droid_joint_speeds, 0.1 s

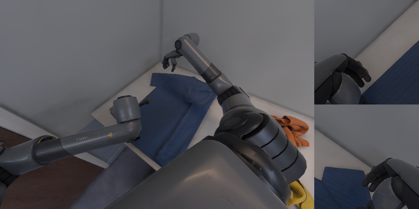R joints 25 57 -3 88 64 -74 -9, 631 -451 926, 0 -1 -100, 96 29 0, 42, tips 17 17 123, 26 76 125, 6 76 125, -15 76 121. L joints 64 29 -78 126 34 -110 115, 432 -52 893, 0 -1 -100, -97 -25 0, 42, tips 17 -18 123, 26 -76 124, 6 -76 125, -15 -76 121. Torso joints 601. Base. Head -31 52. Camera 114 -39 1350, 53 -32 -78, -52 -85 0

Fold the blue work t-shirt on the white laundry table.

[0.69, -0.37, -0.57, -0.73, -0.13, 0.19, -0.32, 0.56, 0.000, 0.000, 0.000, 0.000, 0.000, 0.000, 0.000, 0.000, 0.000, 0.000, 0.000, 0.000, 0.13, 0.39, -0.23, 0.12, 0.11, 0.31, 0.19, 0.57, 0.000, 0.000, 0.000, 0.000, 0.000, 0.000, 0.000, 0.000, 0.000, 0.000, 0.000, 0.000, -0.004, 0.000, 0.000, 0.00, 0.00, 0.00]
